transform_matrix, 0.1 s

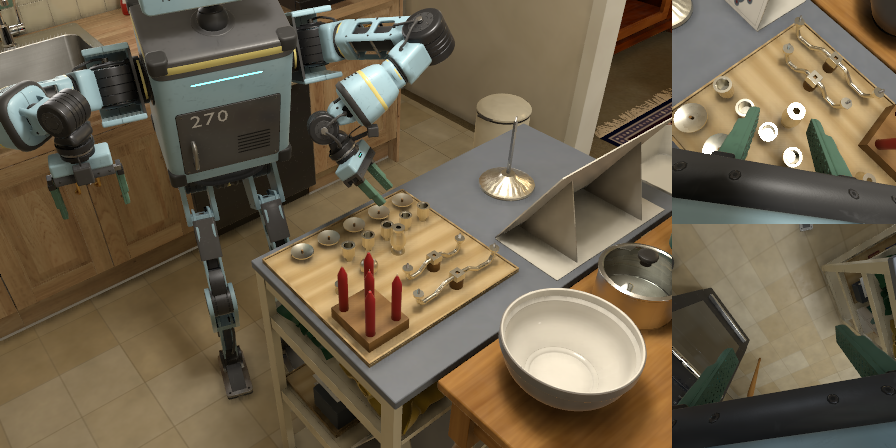R 378 -346 290, 0 0 -100, 0 100 0, 110. L 422 270 159, 43 52 -74, 77 -64 -1, 54. Base. Camera 1551 -259 1077, -73 26 -63, 37 93 -4
right matrix: -1.000 0.000 -0.001 0.378 0.000 1.000 0.003 -0.346 0.001 0.003 -1.000 0.290; gripper: 0.110
left matrix: 0.477 0.767 0.429 0.422 0.564 -0.642 0.519 0.270 0.674 -0.006 -0.739 0.159; gripper: 0.054
base: 0.000 0.000 0.000

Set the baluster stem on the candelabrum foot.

right matrix: -1.000 0.000 0.000 0.379 0.000 1.000 0.002 -0.346 0.000 0.002 -1.000 0.290
left matrix: 0.553 0.582 0.597 0.439 0.394 -0.813 0.428 0.274 0.735 -0.002 -0.679 0.127
